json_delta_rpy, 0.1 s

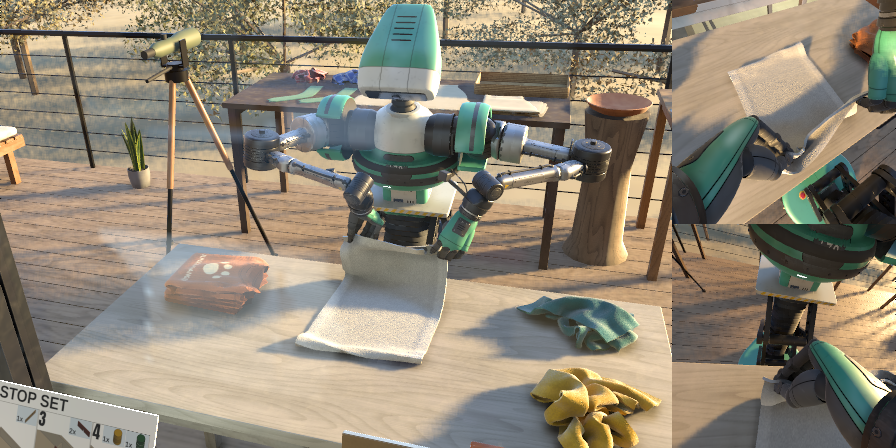R 347 -67 932, 1 -38 -93, -92 35 -15, 0, tips 16 40 124, 22 51 126, 3 48 126, -13 47 122, -27 47 109. L 343 159 927, -46 -42 -78, -89 19 42, 0, tips 18 -47 123, 22 -55 127, 3 -45 124, -12 -47 122, -27 -47 109. Base. Camera 1795 398 1733, -84 -30 -45, -32 95 -4

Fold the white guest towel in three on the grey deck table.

{"right": {"position": {"x": 3.1, "y": 0.1, "z": -5.7}, "rotation": {"roll": 0.5, "pitch": 0.5, "yaw": 0.0}}, "left": {"position": {"x": 3.3, "y": 0.7, "z": -5.1}}}
